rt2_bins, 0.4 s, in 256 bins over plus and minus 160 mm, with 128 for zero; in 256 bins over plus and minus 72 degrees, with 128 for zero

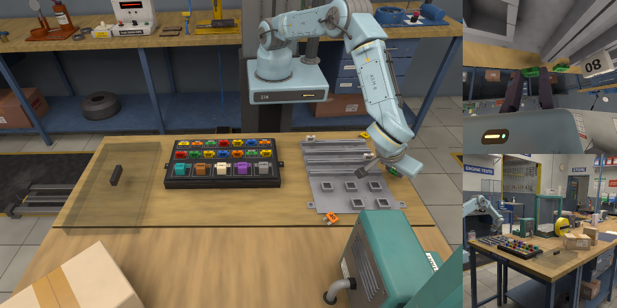R 628 279 891, -25 40 -88, -83 -55 -1, 26. Base. Camera 1219 -158 1485, -75 -3 -66, 0 100 -5

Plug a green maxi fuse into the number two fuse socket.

0 123 100 146 136 110 133 197 128 128 128
